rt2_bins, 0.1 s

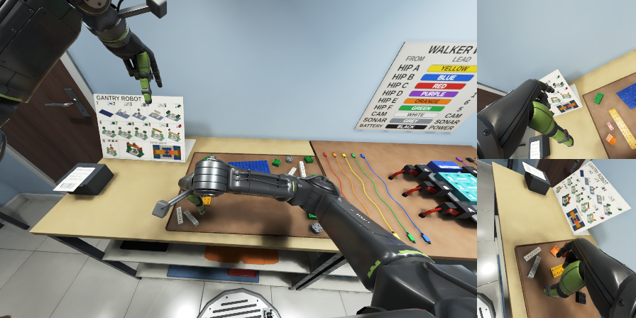R 391 96 107, -1 1 -100, 82 58 0, 45, tips 15 5 125, 15 87 125, 6 44 74, -10 40 66, -21 39 59. L 578 169 384, 0 0 -100, -100 0 0, 72, tips 15 12 123, 15 -105 124, 6 -44 74, -10 -40 66, -21 -39 60. Base. Camera 106 -9 547, 72 -9 -68, -12 -99 0

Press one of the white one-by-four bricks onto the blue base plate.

0 128 133 118 128 128 133 127 128 128 128 128 128 128 128 128 128 128 128 128 128 128 128 128 128 128 128 128 128 65 128 128 128 128 128 128 128 128 128 128 128 128 128 128 128 128 128 128
